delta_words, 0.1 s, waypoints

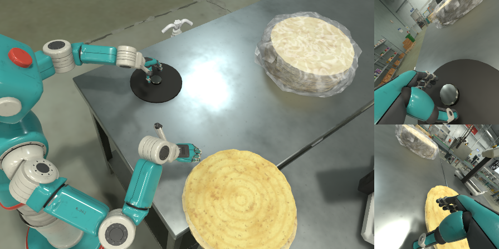R 56 799 421, 1 95 31, 99 -5 12, 63, tips 10 -8 81, 14 69 82, 3 70 83, -8 70 80, -19 69 68. L -46 855 754, 23 97 -8, -55 6 -84, 53, tips 10 1 82, 14 -62 83, 3 -62 83, -8 -63 80, -18 -63 70. Camera 898, 7 84 54, 100 -8 0

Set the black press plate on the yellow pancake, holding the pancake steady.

R right 0 L right 3 down 12 away 5 tipnear 1 close 1t500500500i500500500m500500500l500500500
